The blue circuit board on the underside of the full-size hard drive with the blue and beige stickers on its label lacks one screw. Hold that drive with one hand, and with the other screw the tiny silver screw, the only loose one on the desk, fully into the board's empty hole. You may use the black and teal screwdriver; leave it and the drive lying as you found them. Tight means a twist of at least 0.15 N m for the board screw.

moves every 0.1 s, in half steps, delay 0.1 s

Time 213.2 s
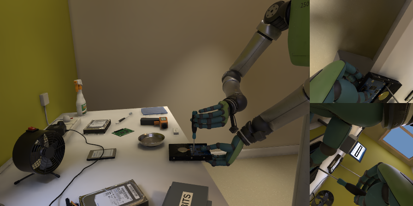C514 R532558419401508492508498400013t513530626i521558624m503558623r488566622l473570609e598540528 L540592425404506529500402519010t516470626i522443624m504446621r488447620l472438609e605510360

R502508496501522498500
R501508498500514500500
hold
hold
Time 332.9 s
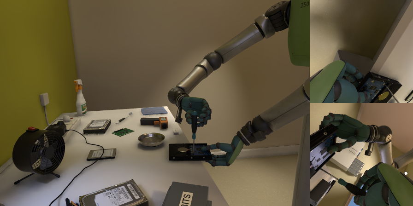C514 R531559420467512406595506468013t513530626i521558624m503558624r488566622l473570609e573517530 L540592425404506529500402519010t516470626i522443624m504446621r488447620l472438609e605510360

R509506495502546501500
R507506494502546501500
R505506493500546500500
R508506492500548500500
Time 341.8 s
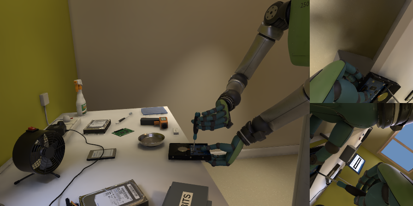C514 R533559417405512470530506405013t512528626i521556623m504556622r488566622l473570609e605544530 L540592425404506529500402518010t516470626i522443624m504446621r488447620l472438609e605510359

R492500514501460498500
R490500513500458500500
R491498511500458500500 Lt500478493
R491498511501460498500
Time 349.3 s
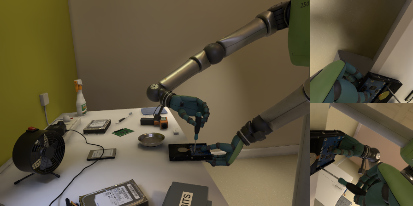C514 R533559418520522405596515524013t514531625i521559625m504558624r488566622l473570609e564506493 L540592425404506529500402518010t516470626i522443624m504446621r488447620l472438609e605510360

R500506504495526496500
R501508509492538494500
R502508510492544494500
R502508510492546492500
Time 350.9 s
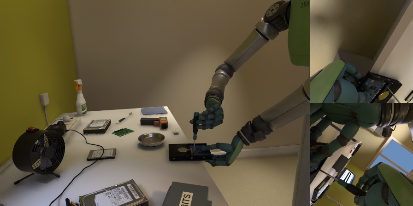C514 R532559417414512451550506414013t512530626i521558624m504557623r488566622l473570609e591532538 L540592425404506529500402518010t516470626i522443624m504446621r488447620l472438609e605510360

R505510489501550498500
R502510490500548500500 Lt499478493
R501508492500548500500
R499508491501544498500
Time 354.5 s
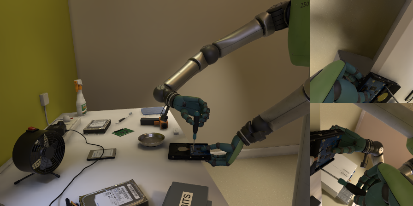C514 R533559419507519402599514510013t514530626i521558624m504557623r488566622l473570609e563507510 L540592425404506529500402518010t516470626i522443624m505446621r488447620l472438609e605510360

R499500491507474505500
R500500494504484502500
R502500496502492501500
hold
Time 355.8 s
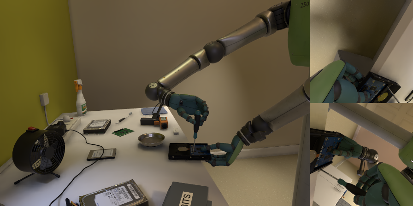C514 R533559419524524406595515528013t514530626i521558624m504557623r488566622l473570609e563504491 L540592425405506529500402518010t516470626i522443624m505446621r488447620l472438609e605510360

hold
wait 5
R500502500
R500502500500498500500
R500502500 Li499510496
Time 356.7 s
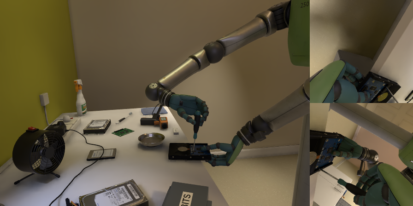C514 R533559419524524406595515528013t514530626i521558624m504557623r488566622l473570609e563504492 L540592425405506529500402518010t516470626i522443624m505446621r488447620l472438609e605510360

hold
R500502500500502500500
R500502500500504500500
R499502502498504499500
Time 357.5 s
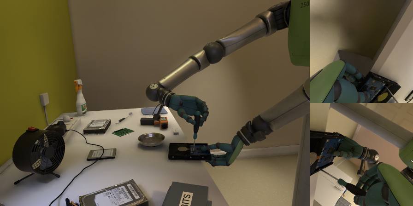C514 R533559419523523405595515526013t514530626i521558624m504557623r488566622l473570609e563505493 L540592425405506529500402518010t516470626i522443624m504446622r488447620l472438609e605510360

R501500503498508499500
R500500504498508499500
hold
R500500500500498500500
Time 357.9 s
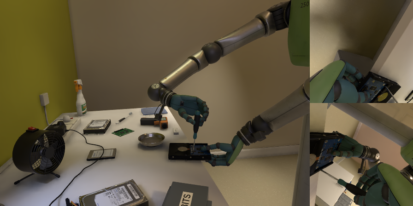C514 R533559420518522404596515522013t514530626i521558624m504557623r488566622l473570609e563505499 L540592425405506529500402519010t516470626i522443624m504446622r488447620l472438609e605510360

R498502499502494501500
R498502499502492501500
R499502497502492501500
R500502500502494501500
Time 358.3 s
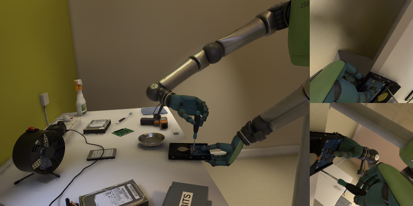C514 R533559420522523405595515526013t513530626i521558624m504557623r488566622l473570609e563505495 L540592425405506529500402518010t516470626i522443624m504446622r488447620l472438609e605510360

R501502498
hold
hold
hold
R499500502500502500500
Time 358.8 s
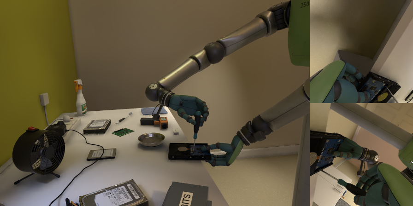C514 R533559419524523406595515528013t513530626i521558624m504557623r488566622l473570609e564505491 L540592425405506529500402518010t516470626i522443624m504446622r488447620l472438609e605510360

R499500502500504500500
R499500502498506499500
R500500500498506499500 Li499509496
hold
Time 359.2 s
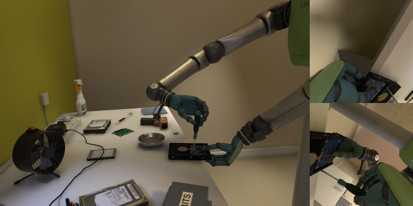C514 R533559420522523405595515525013t514530626i521558624m504557623r488566622l473570609e563505495 L540592425405506529500402518010t516470626i522443624m504446622r488447620l472438609e605510360

R502502501500502500500
R500502500500500500500
R498502499500496500500
R499502497502494501500
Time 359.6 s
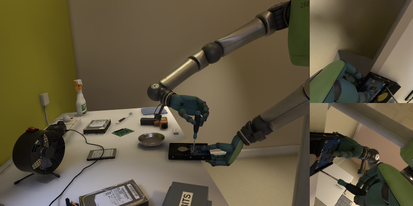C514 R533559420520522405596515524013t513530626i521558624m504557623r488566622l473570609e563505497 L540592425405506529500402519010t516470626i522443624m504446622r488447620l472438609e605510360

R501502498502494501500
Lm500505497
hold
hold
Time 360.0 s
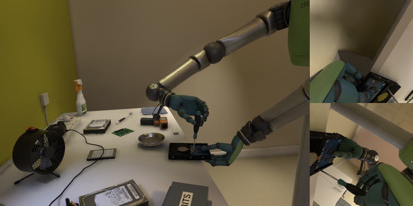C514 R533559419524523406595516528013t513530626i521558624m504557623r488566622l473570609e563505492 L540592425405506529500402519010t516470626i522443624m504446621r488447620l472438609e605510360

R499500502
R499498502
hold
hold
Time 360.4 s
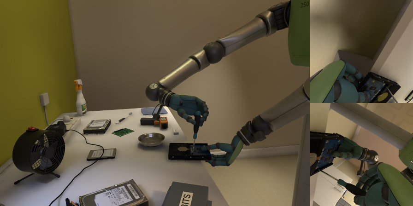C514 R533559420524523406595516528013t513530626i521558624m504557623r488566622l473570609e563505493 L540592425405506529500402519010t516470626i522443624m504446621r488447620l472438609e605510360

hold
hold
R503500499
hold
hold
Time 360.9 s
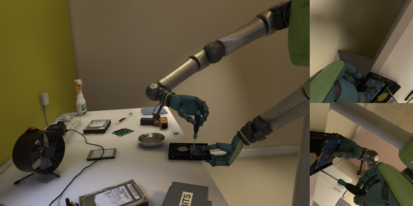C514 R534559420524523406595516528013t514530626i521558624m504557623r488566622l473570609e563504493 L540592425404506529500402519010t516470626i522443624m504446621r488447620l472438609e605510360

R499502502
hold
hold
R500502500
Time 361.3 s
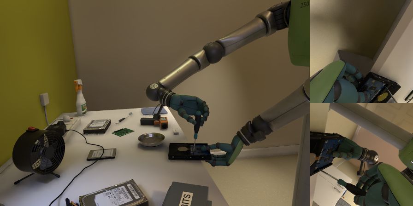C514 R534559420524523406595516528013t513530626i521558624m504557623r488566622l473570609e563505494 L540592425404506529500402519010t516470626i522443624m504446621r488447620l472438609e605510360

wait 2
R497502501500502500500
R497500501500504500500
R499500502499506497500
R499502502499506497500 Lm501504498
R497500501500502500500
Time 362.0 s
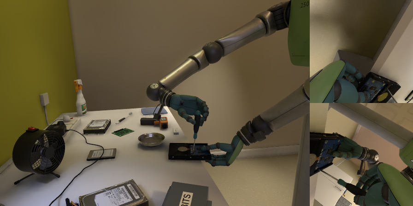C514 R533559420521523405596515525013t513530626i521558624m504557623r488566622l473570609e563505496 L540592425405506529500402519010t516470626i522443624m504446621r488447620l472438609e605510360

R497500501502496501500
R501500498500498500500
R502502496498504499500 Lm500505497
R500500500500502500500
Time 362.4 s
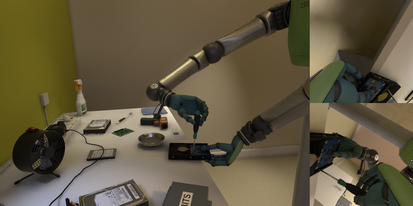C514 R533559420521523405596515525013t513530626i521558624m504557623r488566622l473570609e563505496 L540592425405506529500402518010t516470626i522443624m505446621r488447620l472438609e605510360

R501500498502496501500 Lm500505498
R503500499500498500500
R502500501498504499500
R500500504500502500500
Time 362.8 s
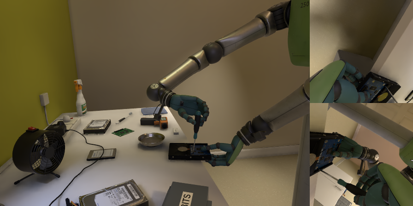C514 R534559420521523405596515525013t513530626i521558624m504557623r488566622l473570609e563505496 L540592425405506529500402518010t516470626i522443624m505446621r488447620l472438609e605510360

R499500502502496501500
R498500499500498500500
R498500499498504499500
R497500501500502500500
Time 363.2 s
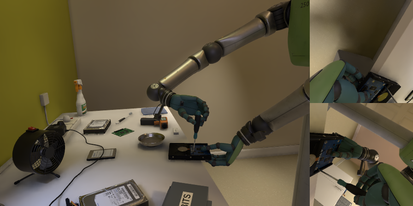C514 R533559420521523405596515525013t513530626i521558624m504557623r488566622l473570609e563505497 L540592425405506529500402518010t516470626i522443624m505446621r488447620l472438609e605510360

R498500499502496501500
R500500496502494501500
R500502500
hold
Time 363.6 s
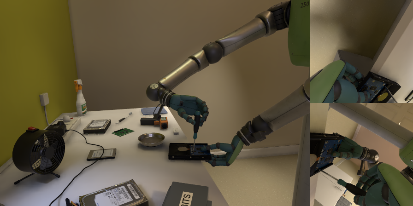C514 R533559420522523405595515526013t514530626i521558624m504557623r488566622l473570609e563505495 L540592425405506529500402518010t516470626i522443624m505446621r488447620l472438609e605510360

hold
hold
R500504500
R500506500
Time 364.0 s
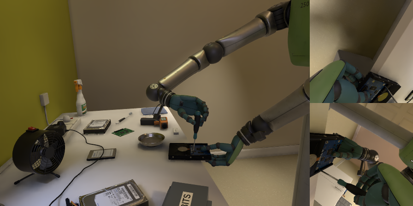C514 R533560420522523405595515526013t513530626i521558624m504557623r488566622l473570609e563505494 L540592425405506529500402518010t516470626i522443624m505446621r488447620l472438609e605510360

R500508500501504498500
R500508500499510497500
R500508500499516497500
R500508500502522496500
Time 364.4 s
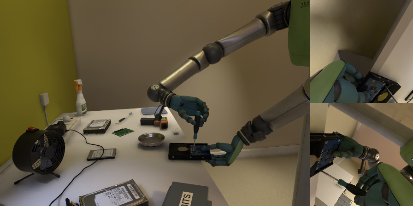C514 R533560420518522404597514521013t512530626i521558624m504557623r488566622l473570609e563506497 L540592425405506529500402518010t516470626i522443624m505446621r488447620l472438609e605510360

R498508499502528496500
R500510500500530496500e504504567
R500510500500528494500
R499510502502528494500
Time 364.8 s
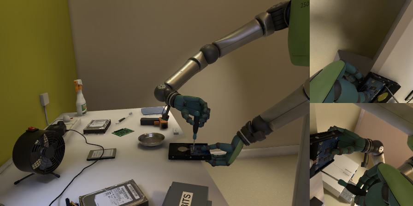C514 R533560419500521402599511502012t512530626i521558624m504557623r488566622l473570609e563506511 L540592425405506529500402519010t516470626i522443624m505446621r488447620l472438609e605510360

R499510502502530496500
R502510501502530496500
R502510501502530496500 Li499509497
R502510501502530496500
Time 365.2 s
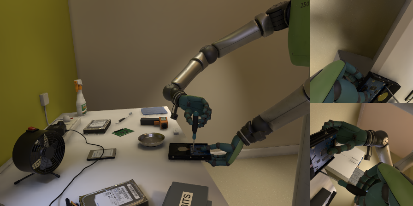C514 R532559418480522405598507481012t512530626i521558624m504557623r488566622l473570609e565507523 L540592425405506529500402518010t516470626i522443624m505446621r488447620l472438609e605510360

R503510499501530498500
R503510499501530498500
R503510499501528498500
R502510501500526500500
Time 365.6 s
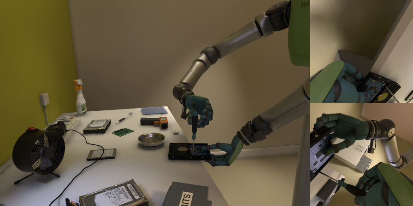C514 R532559418460523411592506461012t511529626i521557624m504556622r488566622l473570609e569509532 L540592425405506529500402519010t516470626i522443624m505446621r488447620l472438609e605510360

R502510501500522500500
R499510502502516501500 Lm500506497
hold
hold
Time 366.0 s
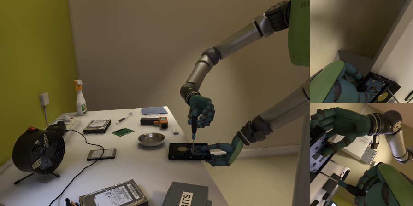C514 R532559418449523417586506449012t511529626i521556623m504556622r488566622l473570609e572511536 L540592425404506529500402519010t516470626i522443624m505446621r488447620l472438609e605510360

Lm500505497
hold
R499510502501504498500
R501510498501518498500
R502510496502530501500 Lm500505498
R502510501502522501500
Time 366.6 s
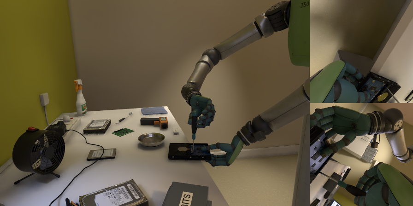C514 R532559417446523419584506445012t511529626i521556623m504556622r488566622l473570609e573512537 L540592425404506529500402519010t516470626i522443624m504446621r488447620l472438609e605510360

hold
hold
hold
R499508497501518498500
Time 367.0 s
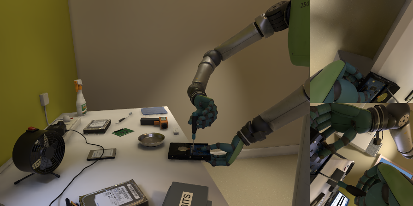C514 R532559417439523424578506438012t511528626i521555623m504556621r488566622l473570609e575514538 L540592425404506529500402519010t516470626i522443624m504446621r488447620l472438609e605510360

R500508496501532498500
R501508498500524500500
hold
R499508502
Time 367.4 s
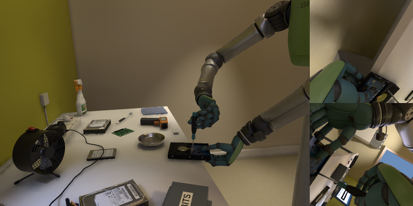C514 R532559417429523434569506428012t511528626i521555623m504555621r488566622l473570609e577517539 L540592425405506529500402519010t516470626i522443625m504446621r488447620l472438609e605510359

hold
R500508500502504501500
R501508498502518501500
R502508494501530498500
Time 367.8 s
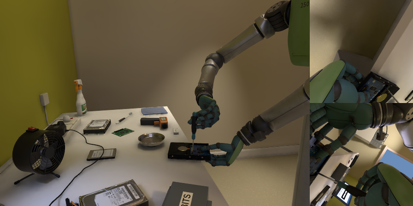C514 R532559417427522435567506426012t511528626i521555623m504555621r488566622l473570609e578517539 L540592425405506529500402519010t516470626i522443625m504446621r488447620l472438609e605510359

R501508498501522498500
hold
R497508503500504500500
R499508502
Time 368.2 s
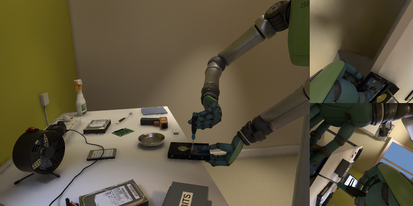C514 R532559417420523444558506419012t510527626i521554623m504555621r488566622l473570609e581522539 L540592425405506529500402519010t516470626i522443625m504446621r488447620l472438609e605510359

hold
R499508502503504499500
R498508499503512499500
R499508497500520500500
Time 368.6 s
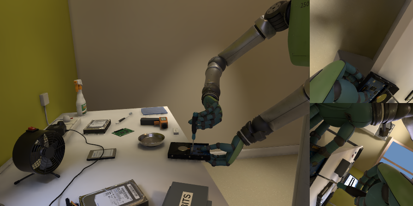C514 R532559416419523446557506418012t510527626i521554623m504555621r488566622l473570609e581522539 L540592425405506529500402519010t516470626i522443625m504446621r488447620l472438609e605510359

R502508496500524500500
R501508498500524500500
R500508500500518500500
hold
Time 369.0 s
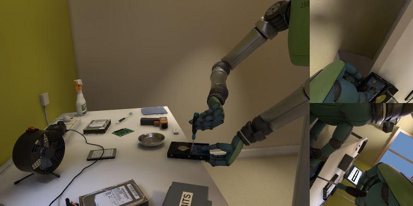C514 R532560416412523458544506411012t509528626i521553622m504555621r488566622l473570609e586528536 L540592425405506529500402519010t516470626i522443625m504446621r488447620l472438609e605510359

hold
hold
R495504507500482500500
R492504510500462500500
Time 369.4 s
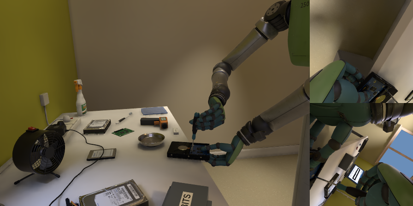C514 R533560416413523457545506411011t508528626i521553622m504555622r488566622l473570609e587530536 L540592425405506529500402519010t516470626i522443625m504446621r488447620l472438609e605510359

R487502514502454501500
R489502515503450499500
R490500513501452498500m501491495
R493498512500458500500m501489494 Lm501504498
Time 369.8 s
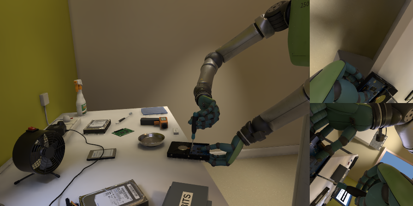C514 R532559417433523429574506433012t510528626i521554623m504555622r488566622l473570609e577516539 L540592425405506529500402519010t516470626i522443625m504446621r488447620l472438609e605510359

R495496507500470500500m501488493
R497492503500482500500t506531490
R498486499500492500500m500487492 Lm500505498
R498482499t504530490i499490496 Lt500478493
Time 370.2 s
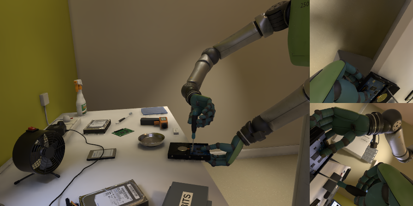C514 R532558418448523417585506448012t511528626i521555623m505555622r488566622l473570609e572510537 L540592425405506529500402519010t516470626i522443625m505446621r488447620l472438609e605510360

hold
hold
hold
R499488502
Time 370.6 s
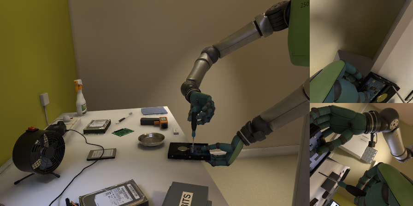C514 R532556418449523417585506448012t511528626i521556623m501554621r487566622l473570609e571509537 L540592425404506529500402519010t516470626i522443625m504446621r488447620l472438609e605510360

R497476501501502498500
R491470505499512493500
R487472510497526486500
R482480516496536479500
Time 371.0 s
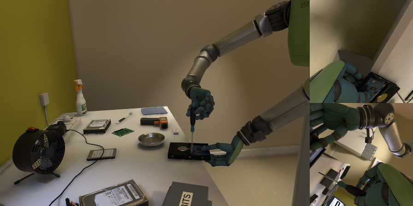C514 R531551419444525421582502443012t511528626i521556623m501554621r487566622l473570609e571507539 L540592425404506529500402519010t516470626i522443625m504446621r488447620l472438609e605510360

R480492517496542474500
R477498519496546472500
R475498518496546474500
R473498517496546474500
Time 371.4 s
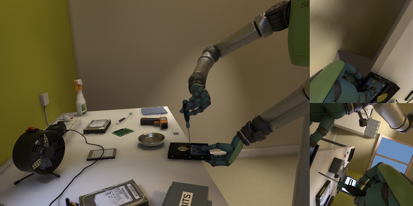C514 R525550424427536441558487420012t511528626i521556623m502554621r487566622l473570609e574508544 L540592425404506529500402519010t516470626i522443625m504446621r488447620l472438609e605510360

R475498518496546474500
R475498518496546474500
R473498517496544474500
R472496514496544474500
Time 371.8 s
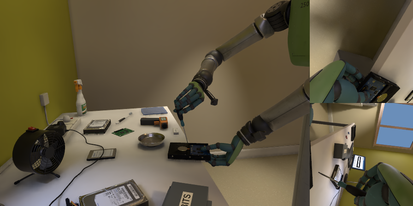C514 R519550429420550467524476406012t511528626i521556623m502554621r487566622l473570609e579514545 L540592425404506529500402519010t516470626i522443625m504446621r488447620l472438609e605510360

R472496514496546472500
R475500513500546474500
R476500511505548478500
R478502510509548480500
